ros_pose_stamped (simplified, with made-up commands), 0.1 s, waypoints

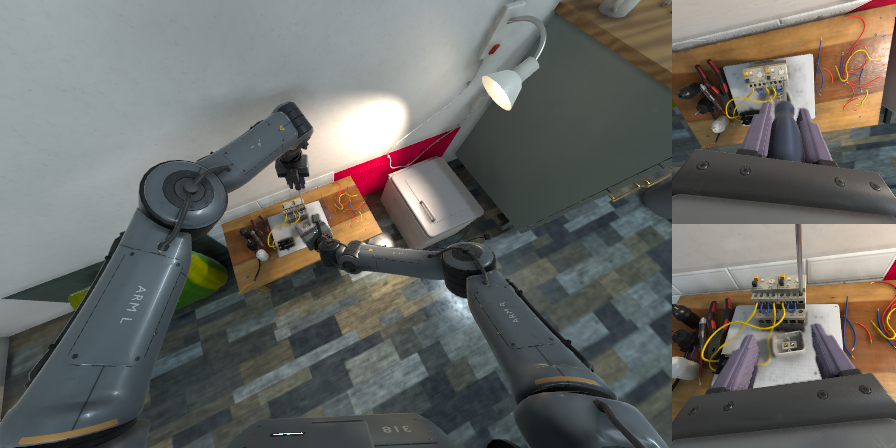R 553 95 402, 70 43 -57, 52 -85 0, 64. L 649 114 535, 2 2 -100, 1 -100 -2, 30. Base. Head -2 67. Camera 219 -2 1185, 39 -1 -92, -4 -100 0
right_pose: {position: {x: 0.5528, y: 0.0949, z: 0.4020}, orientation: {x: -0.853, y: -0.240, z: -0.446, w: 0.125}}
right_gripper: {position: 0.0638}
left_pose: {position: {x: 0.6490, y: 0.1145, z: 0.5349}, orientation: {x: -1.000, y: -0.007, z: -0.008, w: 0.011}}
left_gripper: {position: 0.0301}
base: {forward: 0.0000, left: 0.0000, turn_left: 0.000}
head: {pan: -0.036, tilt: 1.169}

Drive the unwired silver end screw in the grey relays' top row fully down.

right_pose: {position: {x: 0.5513, y: 0.0950, z: 0.4014}, orientation: {x: -0.854, y: -0.239, z: -0.445, w: 0.124}}
left_pose: {position: {x: 0.6463, y: 0.1159, z: 0.5289}, orientation: {x: -0.944, y: 0.328, z: -0.004, w: 0.019}}
left_gripper: {position: 0.0000}
